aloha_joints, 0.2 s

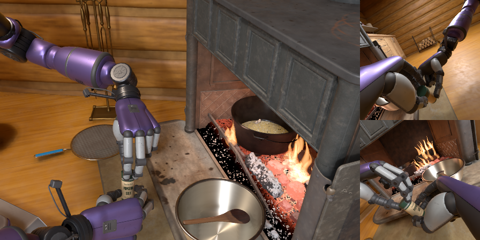R joints 60 -6 -97 57 12 1 108, 556 444 241, -42 78 -46, 89 45 -4, 34, tips 26 53 216, 42 113 221, 11 113 221, -17 74 98, -39 73 89. L joints -11 36 18 109 95 -55 -58, 539 485 306, 15 -39 -91, -76 55 -36, 35, tips 23 -50 217, 41 -111 219, 11 -112 219, -18 -75 98, -39 -74 89. Torso joints 118. Camera 1059 -185 1065, -37 75 -56, 90 44 0
[-0.186, 0.620, 0.317, 1.895, 1.651, -0.953, -1.014, 0.21, 0.023, -0.050, 0.217, 0.041, -0.111, 0.219, 0.011, -0.112, 0.219, -0.018, -0.075, 0.098, -0.039, -0.074, 0.089, 1.050, -0.110, -1.692, 1.003, 0.202, 0.013, 1.893, 0.20, 0.026, 0.053, 0.216, 0.042, 0.113, 0.221, 0.011, 0.113, 0.221, -0.017, 0.074, 0.098, -0.039, 0.073, 0.089, 0.118]

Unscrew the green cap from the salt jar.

[-0.190, 0.614, 0.319, 1.898, 1.647, -0.944, -1.004, 0.12, 0.037, -0.077, 0.210, 0.039, -0.098, 0.215, 0.010, -0.099, 0.214, -0.018, -0.076, 0.097, -0.038, -0.074, 0.089, 1.023, -0.106, -1.655, 1.010, 0.180, -0.002, 1.870, 0.11, 0.029, 0.080, 0.209, 0.040, 0.094, 0.215, 0.010, 0.097, 0.214, -0.017, 0.075, 0.098, -0.038, 0.073, 0.089, 0.118]
